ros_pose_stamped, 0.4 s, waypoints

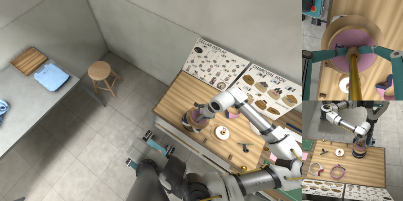R 426 -118 188, 2 0 -100, 97 -26 2, 25, tips 0 -18 199, 18 10 199, -16 9 199. Base. Camera 63 25 1037, 29 21 -93, 58 -82 -1
pose: {position: {x: 0.4259, y: -0.1180, z: 0.1878}, orientation: {x: 0.793, y: 0.609, z: 0.008, w: 0.007}}
gripper: {position: 0.0253}
thumb: {thumb_x: 0.0000, thumb_y: -0.0178, thumb_z: 0.1987}
index: {index_x: 0.0185, index_y: 0.0096, index_z: 0.1991}
middle: {middle_x: -0.0163, middle_y: 0.0087, middle_z: 0.1987}
base: {forward: 0.0000, left: 0.0000, turn_left: 0.000}

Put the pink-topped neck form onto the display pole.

pose: {position: {x: 0.4254, y: -0.1184, z: 0.1853}, orientation: {x: 0.793, y: 0.610, z: 0.009, w: 0.007}}
gripper: {position: 0.0103}
thumb: {thumb_x: 0.0010, thumb_y: -0.0038, thumb_z: 0.1942}
index: {index_x: -0.0025, index_y: -0.0044, index_z: 0.1896}
middle: {middle_x: 0.0027, middle_y: -0.0038, middle_z: 0.1902}
base: {forward: 0.0000, left: 0.0001, turn_left: 0.000}
